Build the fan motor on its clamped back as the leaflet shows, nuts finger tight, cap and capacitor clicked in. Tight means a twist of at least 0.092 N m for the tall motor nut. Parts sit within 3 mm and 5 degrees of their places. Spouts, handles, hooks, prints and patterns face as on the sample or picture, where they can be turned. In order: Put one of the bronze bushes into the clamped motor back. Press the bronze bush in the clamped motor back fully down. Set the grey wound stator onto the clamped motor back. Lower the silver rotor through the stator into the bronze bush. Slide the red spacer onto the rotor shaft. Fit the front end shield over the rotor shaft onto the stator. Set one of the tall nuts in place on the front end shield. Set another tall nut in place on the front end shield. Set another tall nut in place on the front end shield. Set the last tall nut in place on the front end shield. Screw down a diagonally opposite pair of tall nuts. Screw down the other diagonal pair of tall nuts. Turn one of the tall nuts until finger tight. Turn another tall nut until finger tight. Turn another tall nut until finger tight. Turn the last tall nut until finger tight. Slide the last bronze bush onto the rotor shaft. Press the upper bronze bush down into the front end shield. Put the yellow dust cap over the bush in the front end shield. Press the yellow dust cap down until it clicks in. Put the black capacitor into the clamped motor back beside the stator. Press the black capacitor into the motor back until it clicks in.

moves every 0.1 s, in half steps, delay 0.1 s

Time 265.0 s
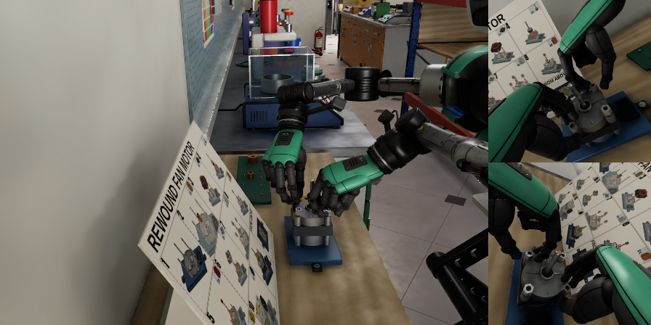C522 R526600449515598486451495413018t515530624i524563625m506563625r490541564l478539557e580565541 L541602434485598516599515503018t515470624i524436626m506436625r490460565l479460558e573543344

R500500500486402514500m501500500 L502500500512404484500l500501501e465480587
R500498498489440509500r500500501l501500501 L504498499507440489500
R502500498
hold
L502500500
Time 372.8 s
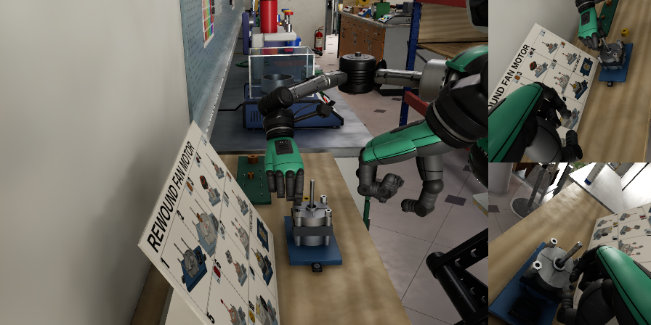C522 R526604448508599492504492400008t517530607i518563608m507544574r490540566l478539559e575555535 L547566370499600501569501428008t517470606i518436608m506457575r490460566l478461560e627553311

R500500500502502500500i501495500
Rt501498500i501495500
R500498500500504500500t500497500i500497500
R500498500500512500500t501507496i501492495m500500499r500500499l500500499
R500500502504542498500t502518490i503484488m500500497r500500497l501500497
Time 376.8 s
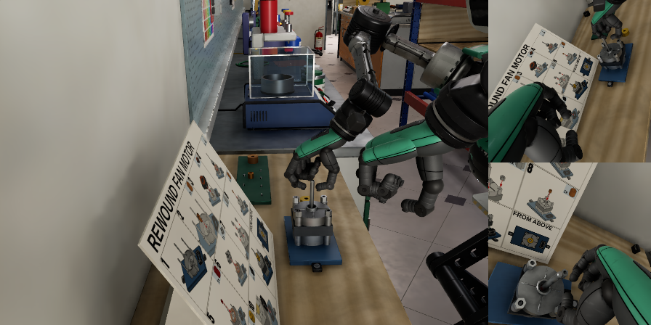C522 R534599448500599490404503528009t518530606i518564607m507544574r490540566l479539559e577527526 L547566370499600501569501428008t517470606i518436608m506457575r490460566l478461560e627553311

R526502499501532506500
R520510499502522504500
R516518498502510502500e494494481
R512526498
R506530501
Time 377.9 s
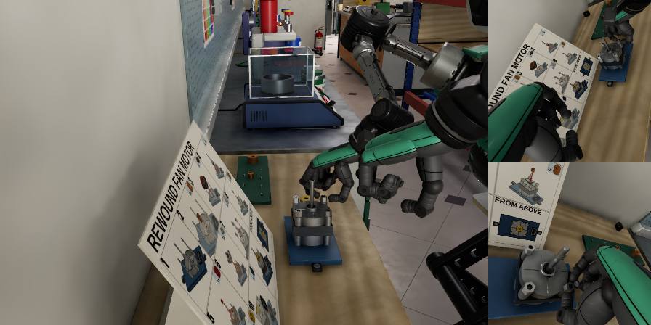C522 R541605448493599492413497549009t518530606i518564607m507544574r490540566l479539560e574526518 L547566370499600501569501428008t517470606i518436608m506457575r490460566l478461560e627553311

hold
R500498500500502500500i501495500
R502498500498504500500i500495500
R502498500498512498500t500501498i500497498
R502500500496540497500t501510494i502488493m500500498r500500498l500501498
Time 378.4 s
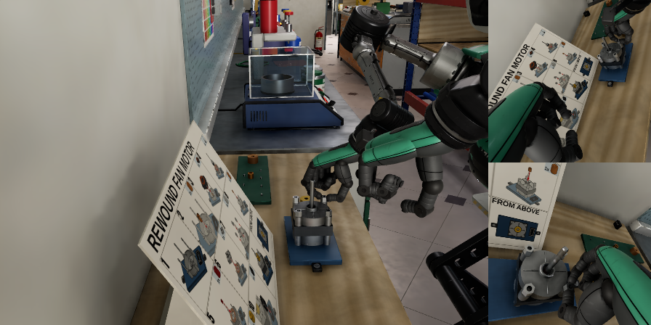C522 R541605448493599492415498552002t518535607i518559608m507544574r490540566l479539560e573526518 L547566370499600501569501428008t517470606i518436608m506457575r490460566l478461560e627553311

R502500498495568495500t502519487i504481486m500500497r500500497l501500497e480510450
R503500496493582495500t503521487i505480485l501501497
R503500496493586495500t503523486i505478485m500500497r500500497l501501497e484510450
R501500496493586495500i505477484m500500497r500500497e494492450
R501500496493578495500t503522485m500500497l500500498
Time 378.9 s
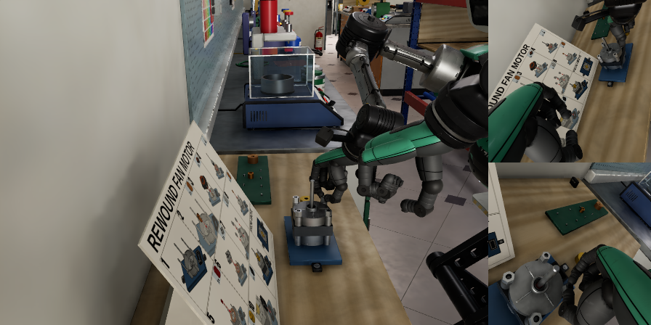C522 R542605448492599492465505594000t518536606i518558608m507544570r490540562l479540556e569529507 L546566370499600501569501428008t517470606i518436608m506457575r490460566l478461560e627553311

R502500498496550497500m500500497r500500497l500500498
hold
Rm500500497r500501497l500501498
R500500498
Rt502518488i504482488
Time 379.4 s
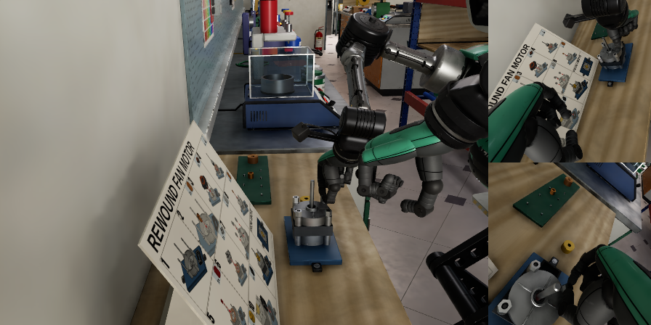C522 R542604448492599492494507600000t518536606i518558608m507544566r490540559l479540553e568529502 L547566370499600501569501428008t517470606i518436608m506457575r490460566l478461560e627553310

Rt500506497i501493497m500500501r500499501
R500500498500498500500t500499500i500501500l500499501
R500502498500494500500t500498500
R500502500500482502500t500497500i500502500m500500501
R500500502502454504500t500497501i500502500e510482515
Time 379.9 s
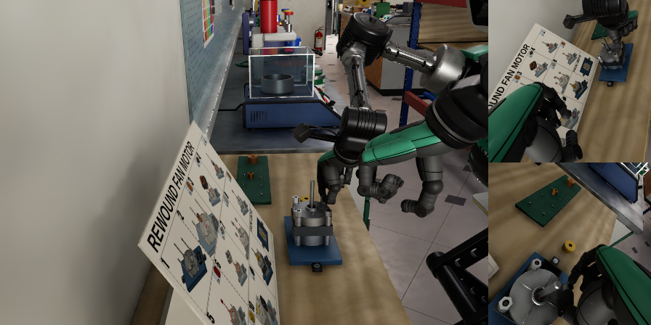C522 R542605448492599492491507599003t518534606i518559608m507544566r491540559l478540553e568529502 L547566370499600501569501428008t517470606i518436608m506457575r490460566l478461560e627553310

R500498502507424505500t500496500i500504500
R498498502509410505500t500498500
R498498502509408507500e521478554
R499498504507408507500m500500503r500500502l500500502
R498498502507414505500m500500505l501499503
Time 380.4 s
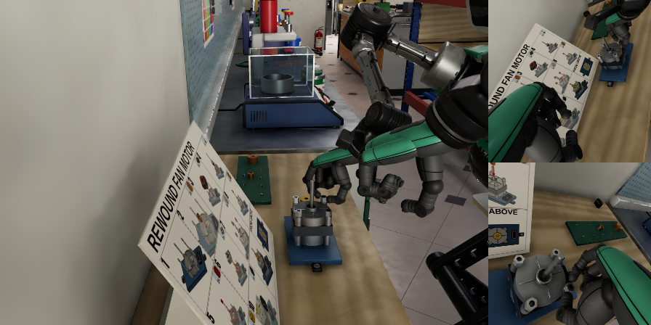C522 R541605448493599492433501574008t518531606i518563608m507544567r491540559l478540553e572524510 L547566370499600501569501428008t517470606i518436608m506457575r490460566l478461560e627553311

R500500502504446503500t499499500i499500500m500500506r499501504l501498503
Rr500501504l501499503
Rm499500503l500500502
Rr500500502l500500502
R500498500500500500500r500500502
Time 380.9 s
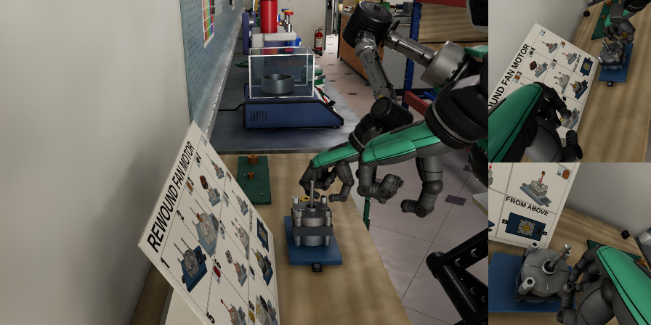C522 R541605448493599492409497540009t517530606i518564608m506544574r491541564l479539558e575524520 L547566370499600501569501428008t517470606i518436608m506457575r490460566l478461560e627553311

Rl500500502
R500500500t500505500i501495500
R500500500500502500500e501494494
Ri501494500
Rt500502500i500494500
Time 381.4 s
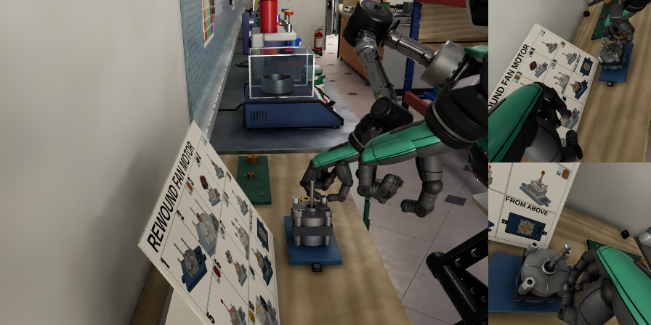C522 R541605448493599492409497541003t517534607i518560608m506544574r490541566l479539560e576523519 L547566370499600501569501428008t517470606i518436608m506457575r490460566l478461560e627553311

R500500500500504500500t500498500i500499499
R500500500498506500500t501506496i502491494m500500499r500500499l500500498
R502500500498528498500t502516490i504484488m500500497r500500497l501500497
R502500498495562495500t503522485i505479484e480506452
R504498498493584495500m500500497r500500497l501501497
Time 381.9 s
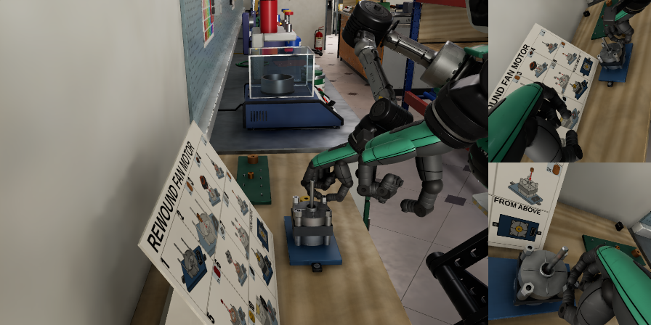C522 R541605448493599492416498555001t518535606i519558608m506544572r490541564l479539558e575524517 L547566370499600500569501428008t517470606i518436608m506457575r490460566l478461560e627553311

R504498498491592495500t503523485i505478484m500500497r500500497e477518444
R501500496491594493500i505477484m500500497l501500498
R501500496491594493500t503523484m500500497r499500497l500500498e484518456
R501500496493574495500m500500497l500500498
R500500498498536496500t503523483m500500497r500500497l500500498
